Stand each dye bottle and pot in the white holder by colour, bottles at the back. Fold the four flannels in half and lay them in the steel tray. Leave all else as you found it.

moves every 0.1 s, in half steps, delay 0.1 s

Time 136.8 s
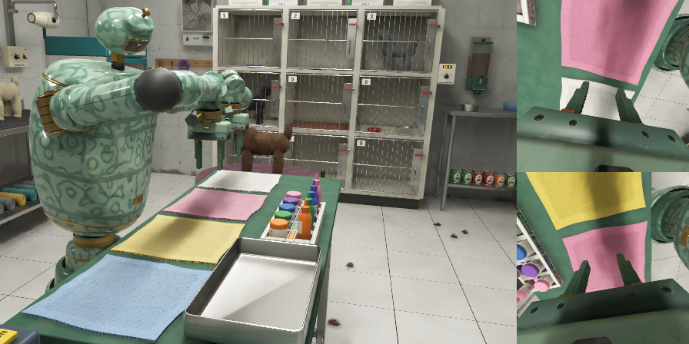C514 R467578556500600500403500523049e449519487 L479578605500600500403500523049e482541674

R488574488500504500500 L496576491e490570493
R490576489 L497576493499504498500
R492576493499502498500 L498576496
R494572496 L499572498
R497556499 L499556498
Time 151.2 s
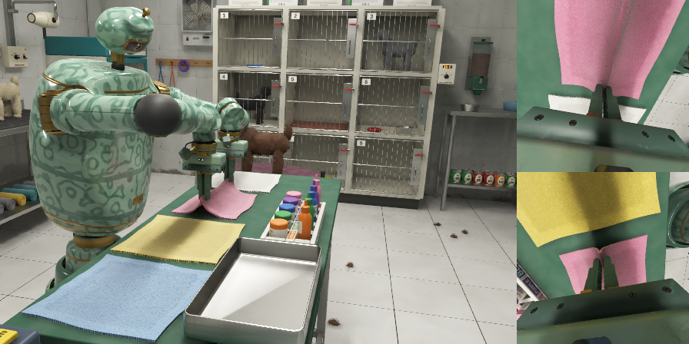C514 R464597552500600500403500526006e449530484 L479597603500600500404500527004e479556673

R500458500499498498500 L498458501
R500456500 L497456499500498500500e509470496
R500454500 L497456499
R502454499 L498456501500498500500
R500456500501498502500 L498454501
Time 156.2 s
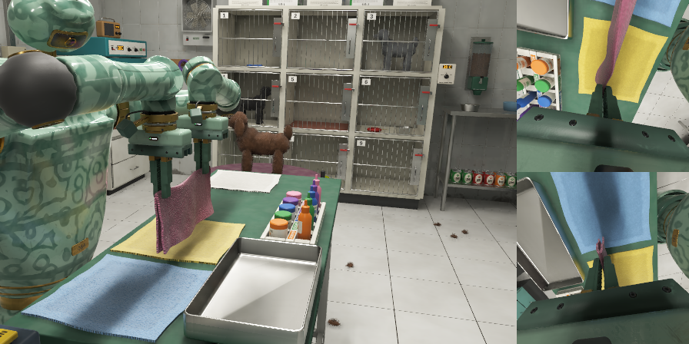C514 R455568459501600500404501527006e431512392 L469568509500600500404500527004e477531578

hold
hold
hold
hold
hold
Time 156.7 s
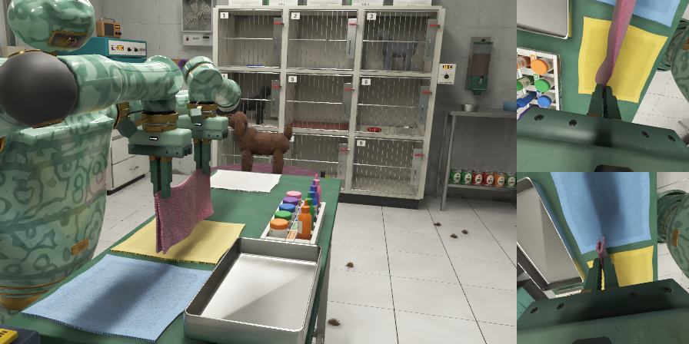C514 R455568460501600500404501527006e431512392 L469568509500600500404500527004e477531578

hold
hold
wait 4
R508498489499500498500 L507498490499500498500
R519498480 L517498481
R528498471500498496500 L526498470500498496500
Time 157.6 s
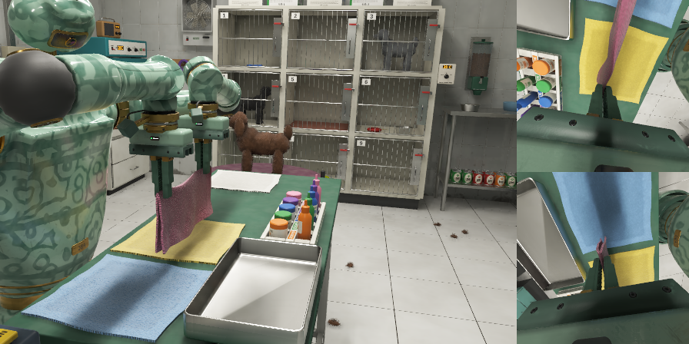C514 R456568459501600500404501527006e431512392 L470568508501600500404501527004e477531578

R534498464499498494500 L532498465499498494500
R539496460497498493500 L536496459497498493500
R542494458497498493500 L540496457497498493500
R543496455498498492500 L541496456498498490500
R543496455498498492500 L541496455498498490500e508512456
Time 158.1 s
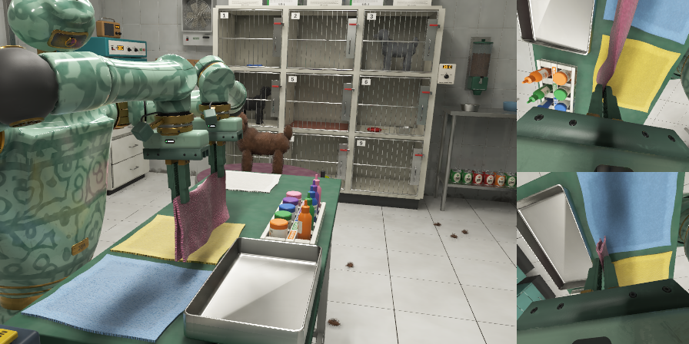C514 R467567448507600498404507525006e427511388 L480567498506600499403506525004e479531569

R543496455497498493500 L539496455497498493500
R543496455497498493500 L541496456497498493500
R543496455498498492500 L541496456496498491500
R543496455498498492500 L541496455498498490500
R544494457498498492500 L541494455498498490500
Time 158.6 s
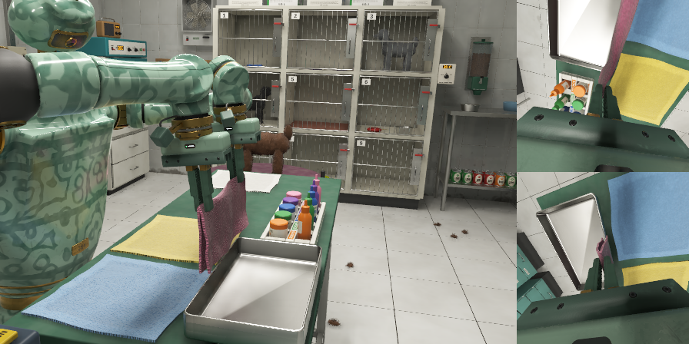C514 R479567436513599497404514523006e424512384 L492567486513599497404513523004e481533557

R544494457497498493500 L541494456496498491500
R543496455497500493500 L541496456496498491500e498516453
R543496455498500492500 L541496456498498490500e496516449
R544496457498498492500 L541496456498498490500
R545498459498498492500 L544496457496498491500
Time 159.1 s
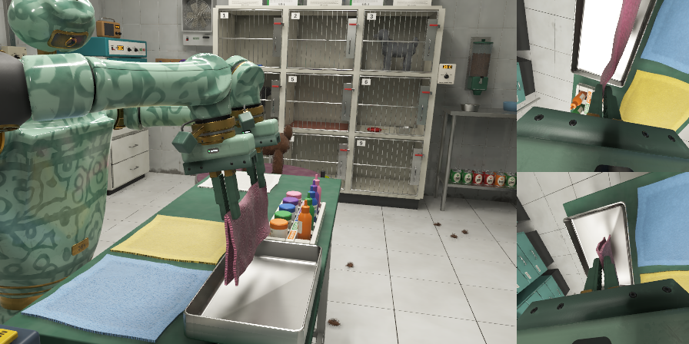C514 R491566424520598496405520522006e423512383 L503566473520598496404520522004e481535544

R548502466498498490500 L547502465496498491500
R553506471496498491500 L553506471497498488500
R555508476498500490500 L555510476497500488500
R557512484497500488500 L556512483497500488500
R556518487497500488500 L556518487497500488500
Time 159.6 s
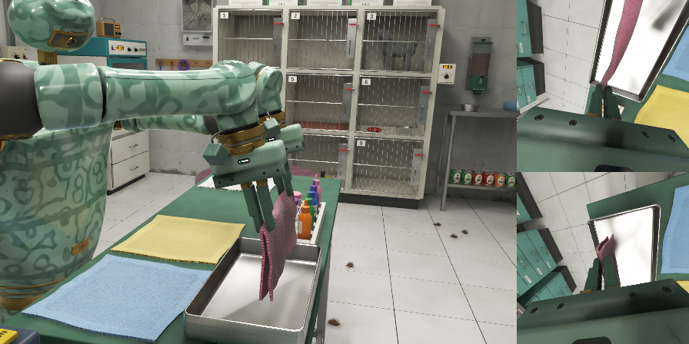C514 R507568415528596494406529520006e428516386 L519568465528596494406528520004e478540531

R551524491498500490500 L552522489497500488500
R535532495 L535530490496500491500
R519536498500500496500 L518536496
R506532499 L506530499
R500524500 L502522499
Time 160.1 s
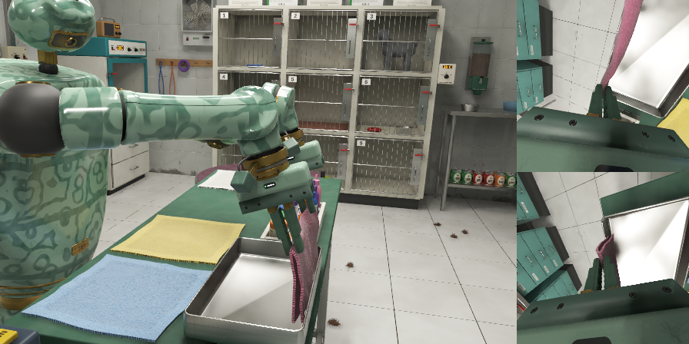C514 R516576413533594493408534520006e432521389 L527576463533594493408534519004e477544528

R498512501499500498500 L500512500
hold
hold
hold
L498498501
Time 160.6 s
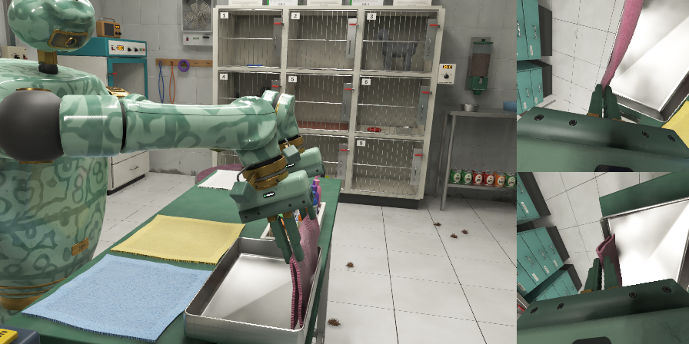C514 R516578413534594492408534519006e432523388 L527579463533594492408534520004e477546529

hold
hold
hold
hold
hold
